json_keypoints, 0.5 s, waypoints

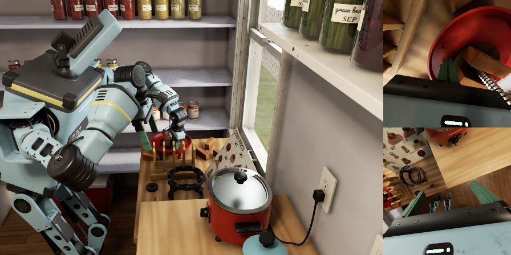R 443 -234 490, 26 0 -97, 0 -100 0, 110. L 442 421 70, -8 13 -99, -50 85 15, 2. Base. Camera 638 -1146 1004, -6 89 -46, 100 8 1
{"right": {"points": [411.7, -234.3, 606.3, 442.7, -169.3, 490.4, 442.8, -299.3, 490.4]}, "left": {"points": [451.5, 405.4, 188.4, 436.0, 430.2, 71.5, 447.1, 411.4, 68.2]}, "base": [0.0, 0.0, 0.000]}

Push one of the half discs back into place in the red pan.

{"right": {"points": [411.6, -234.1, 606.7, 442.4, -169.4, 490.6, 442.6, -299.4, 491.0]}, "left": {"points": [452.0, 401.5, 213.1, 436.6, 427.6, 96.2, 449.8, 405.4, 92.5]}, "base": [-0.6, -0.4, 0.000]}
